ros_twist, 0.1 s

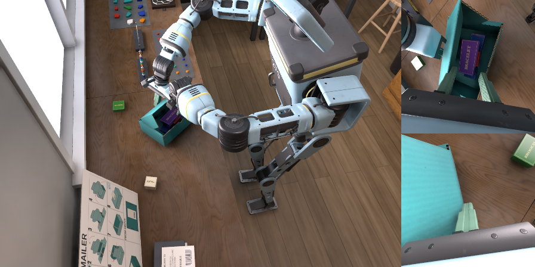R 597 -154 74, 24 19 -95, 64 -77 1, 0. L 526 -50 157, 11 -33 -94, -61 72 -32, 47. Base. Camera 599 837 1252, -12 -55 -82, -98 18 3

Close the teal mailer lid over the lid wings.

right_twist: {linear: {x: 0.000, y: 0.000, z: 0.000}, angular: {x: 0.00, y: 0.00, z: 0.00}}
right_gripper: {position: 0.001}
left_twist: {linear: {x: -0.024, y: 0.021, z: -0.069}, angular: {x: -0.22, y: -0.12, z: 0.01}}
left_gripper: {position: 0.050}
cmd_vel: {linear: {x: 0.000, y: 0.000}, angular: {z: 0.00}}
